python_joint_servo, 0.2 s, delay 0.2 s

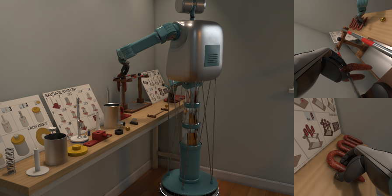R joints 12 9 -42 64 -31 -67 132, 425 -204 819, 35 12 -93, 32 -95 0, 38, tips 15 20 125, 21 73 125, 4 73 125. L joints 48 51 -56 92 76 -47 -50, 523 247 1085, 35 11 -93, -32 95 -1, 20, tips 15 -29 124, 20 -64 125, 4 -64 125. Torso joints 520. Base. Camera -1378 1735 1376, 72 -67 -20, -68 -73 0
right.servo_j([0.205, 0.150, -0.726, 1.119, -0.549, -1.164, 2.312])
right.gripper.move(0.038)
right.move_thumb(0.015, 0.020, 0.125)
right.move_index(0.021, 0.073, 0.125)
right.move_middle(0.004, 0.073, 0.125)
left.servo_j([0.835, 0.895, -0.984, 1.610, 1.325, -0.826, -0.867])
left.gripper.move(0.020)
left.move_thumb(0.015, -0.029, 0.124)
left.move_index(0.020, -0.064, 0.125)
left.move_middle(0.004, -0.064, 0.125)
torso.move(0.520)
base.move(0.000, 0.000, 0.000)

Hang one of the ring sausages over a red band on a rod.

right.gripper.move(0.028)
right.move_thumb(0.015, 0.026, 0.125)
right.move_index(0.021, 0.069, 0.125)
right.move_middle(0.004, 0.068, 0.125)
left.servo_j([0.835, 0.895, -0.984, 1.610, 1.323, -0.826, -0.867])
left.gripper.move(0.006)
left.move_thumb(0.015, -0.030, 0.124)
left.move_index(0.020, -0.063, 0.125)
left.move_middle(0.004, -0.063, 0.125)
